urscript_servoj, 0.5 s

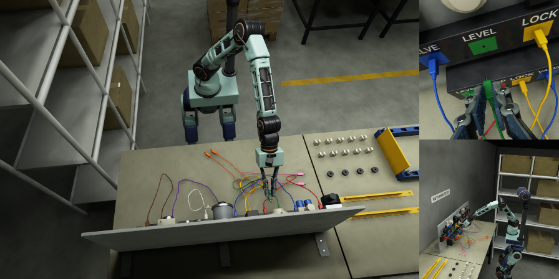R joints -50 33 -36 100 12 15 14, 664 201 195, 64 1 -77, 1 -100 -1, 13. Torso joints 377. Base. Camera 993 -42 1164, -53 2 -85, 9 100 -3
servoj([-0.8800, 0.5724, -0.6234, 1.7489, 0.2142, 0.2641, 0.2505])
rq_move(232)
set_torso([0.377])
set_base([0.000, 0.000, 0.0000])

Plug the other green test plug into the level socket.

servoj([-0.8190, 0.6020, -0.5864, 1.6780, 0.2234, 0.2936, 0.2265])
rq_move(255)
set_base([0.000, 0.000, -0.0002])
